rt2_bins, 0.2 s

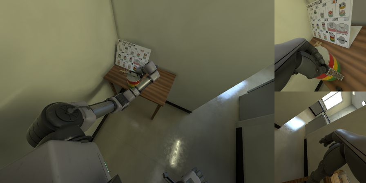R 362 -267 156, 25 -40 -88, 96 2 27, 96, tips 15 -12 123, 26 105 124, 5 106 125, -16 106 122, -40 102 103. L 551 492 212, 1 -1 -100, 2 -100 1, 6, tips 15 -37 124, 21 -58 125, 5 -58 126, -11 -40 66, -27 -38 59. Base. Head 55 60. Camera 198 55 883, 28 41 -87, 82 -57 0

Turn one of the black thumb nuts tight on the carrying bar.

0 128 128 128 128 128 128 0 128 128 128 128 128 128 128 128 128 128 128 128 128 128 128 128 127 122 128 127 136 238 128 128 128 128 128 128 128 128 128 128 128 128 128 128 128 128 128 128 128 128
